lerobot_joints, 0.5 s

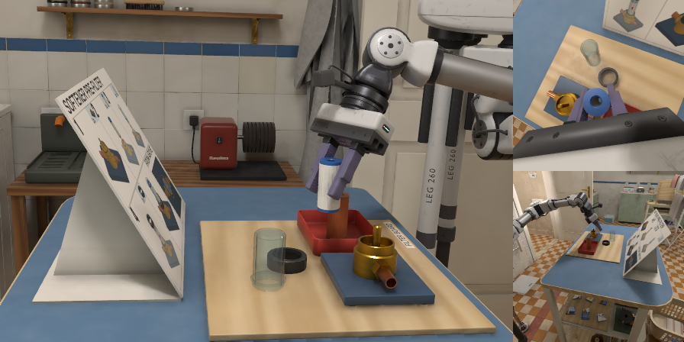R joints -36 103 74 104 -82 -80 130, 798 -189 129, 50 -20 -84, -36 -93 1, 32. Torso joints 511. Base. Camera 1633 107 371, -87 -43 -24, -45 89 3
{"j1.pos": -35.9, "j2.pos": 103.1, "j3.pos": 73.9, "j4.pos": 103.6, "j5.pos": -82.2, "j6.pos": -80.3, "j7.pos": 129.9, "grip.pos": 29, "t1.pos": 510.7, "forward.pos": 0.0, "left.pos": 0.0, "turn_left.pos": 0.0}

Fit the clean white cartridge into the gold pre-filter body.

{"j1.pos": -42.2, "j2.pos": 103.7, "j3.pos": 73.7, "j4.pos": 101.2, "j5.pos": -80.6, "j6.pos": -81.7, "j7.pos": 128.2, "grip.pos": 24, "t1.pos": 511.0, "forward.pos": 0.0, "left.pos": -0.1, "turn_left.pos": 0.0}
